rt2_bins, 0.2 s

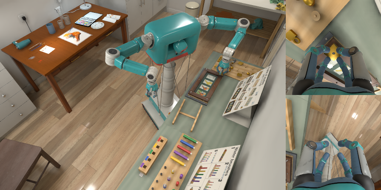R 362 -393 161, 0 -1 -100, -99 -12 0, 36, tips 0 -24 123, 25 0 123, 0 25 123, -25 0 123. L 374 286 71, 0 0 -100, 88 48 0, 26, tips 0 19 122, 20 0 122, 0 -20 123, -21 0 122. Base. Camera 1161 -838 1246, -58 27 -77, 46 88 -4

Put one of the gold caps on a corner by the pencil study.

0 128 128 128 128 128 128 182 128 128 128 128 128 128 128 128 128 128 128 128 129 134 125 128 128 128 233 128 128 128 128 128 128 128 128 128 128 128 128 128 128 128
